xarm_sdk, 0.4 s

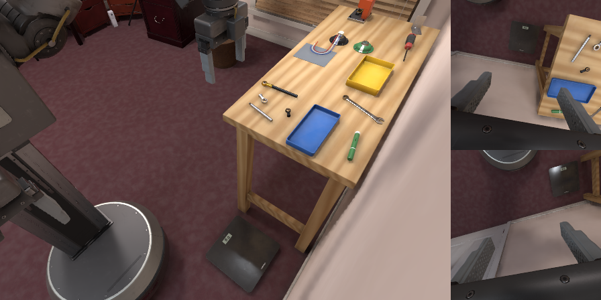R 456 1 347, -1 3 -100, 5 100 3, 95. L 420 481 331, 4 -1 -100, 4 100 -1, 95. Camera 747 85 683, -40 46 -79, 79 61 -5
right.set_servo_cartesian([456.3, 1.4, 346.9, 178.4, -0.8, 177.4])
right.set_gripper_position(731)
left.set_servo_cartesian([419.8, 481.2, 331.3, -179.5, 2.5, 177.9])
left.set_gripper_position(731)

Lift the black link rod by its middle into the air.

right.set_servo_cartesian([449.3, 9.3, 331.7, 164.7, -13.6, 152.5])
right.set_gripper_position(277)
left.set_servo_cartesian([476.7, 508.0, 296.1, -177.6, 27.3, 157.1])
left.set_gripper_position(350)
